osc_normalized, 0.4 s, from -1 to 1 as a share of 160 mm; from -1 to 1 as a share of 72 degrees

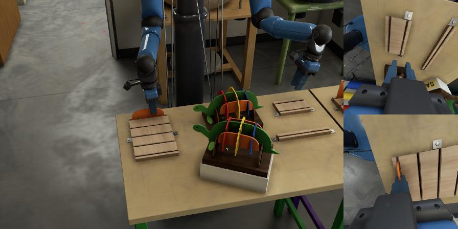R 401 -275 51, 0 8 -100, 100 0 0, 3. L 483 307 142, 0 -26 -97, 100 0 0, 22. Base. Camera 1673 -422 1017, -78 14 -61, 19 98 -2

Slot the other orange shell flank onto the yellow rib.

[0.014, 0.096, 0.369, 0.006, -0.015, -0.001, 1.00, 0.000, 0.000, 0.000, 0.000, 0.000, 0.000, 0.53, 0.000, 0.000, 0.000]
